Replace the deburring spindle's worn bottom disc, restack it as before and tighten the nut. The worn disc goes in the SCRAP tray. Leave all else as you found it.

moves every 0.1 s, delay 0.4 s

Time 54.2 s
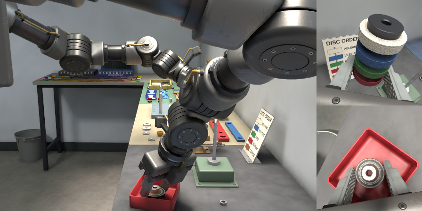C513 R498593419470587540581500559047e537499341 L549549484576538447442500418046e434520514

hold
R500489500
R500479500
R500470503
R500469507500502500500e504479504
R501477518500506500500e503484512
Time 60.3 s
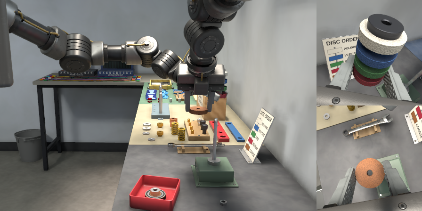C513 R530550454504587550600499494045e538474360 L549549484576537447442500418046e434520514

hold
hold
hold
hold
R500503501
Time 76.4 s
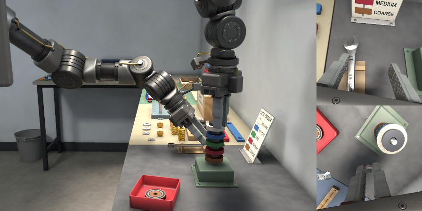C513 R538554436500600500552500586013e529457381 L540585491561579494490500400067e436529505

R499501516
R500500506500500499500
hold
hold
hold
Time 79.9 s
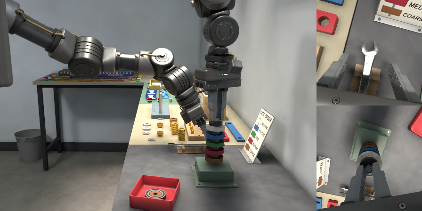C513 R538556448500600500404500472013e525467392 L543586495550587501503500400067e446522499

R500501500500562500500
R500501500500559500500
R500499500500539500500
R500498500
R500497500500503500500
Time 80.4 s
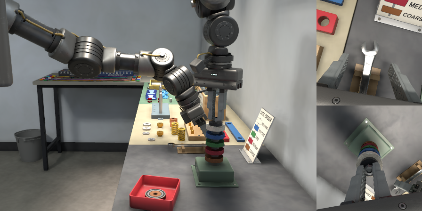C513 R538557448500600500429500570013e525468391 L543587495550587501503500400067e446522499

hold
hold
R500497500500500500510
hold
hold
hold
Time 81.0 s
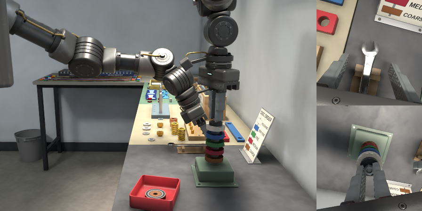C513 R538557448500600500457500590013e525471391 L543587495550587501503500400067e446522499

R500501500500487500500
R500501500500464500500e498491502
R500500500500445500500
R499499500500437500500
R499500499500436500500e497484501
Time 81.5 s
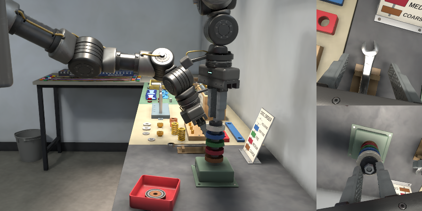C513 R538556448500600500456500590023e525470391 L543586495550587501503500400067e446522499

R500500499500436500500
R501500500500437500500
R500500500500436500500
R499500500500436500500
R500500500500437500500e498494501
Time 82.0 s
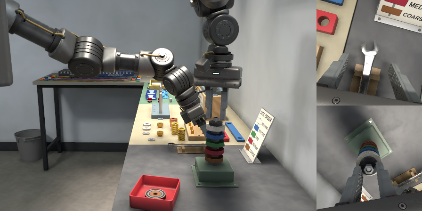C513 R538556448500600500401500517023e524463392 L543587495550587501502500400067e446522499

R500500500500437500500e500500500
R500500500500437500500
R500500500500436500500e500499499
R500500500500436500500e500499499
R500500500500436500500e502504498
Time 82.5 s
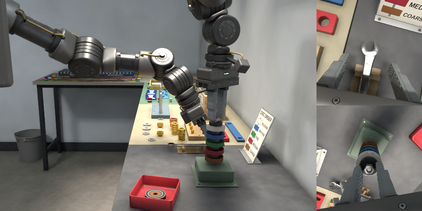C513 R538556448500600500439500420023e522459394 L543586495550587501503500400067e446522499

R500500500500436500500
R500500500501437500500e500499500
R499500500501437500500e501500499
R500500500500437500500e502502497
R500500499500436500500e500502501
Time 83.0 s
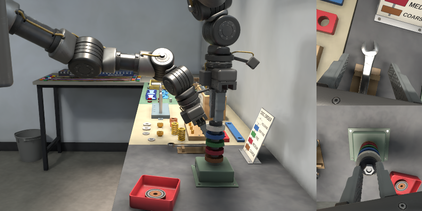C513 R538556448500600500543500410023e522459394 L543586495550587501502500400067e446522499

R500501500500436500500e500501500
R500500500500437500500e500500500
R500500500500437500500e500499499
R500500500500437500500e500499499
R500500500500449500476
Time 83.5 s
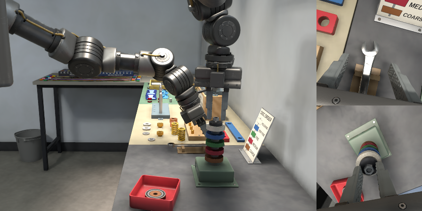C513 R538556448499600500600501497023e522459394 L543587495550587501502500400067e446522499

R500500500500473500500
hold
hold
R499500500500513500500
R499500500500536500500
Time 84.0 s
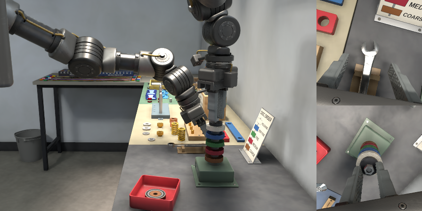C513 R538557448500600500558500581015e522458394 L543586495550587501503500400067e446522499

R499500500500555500500
R500500500500563500500
R500500500500564500500
R500500500500563500500
R500500500500564500500
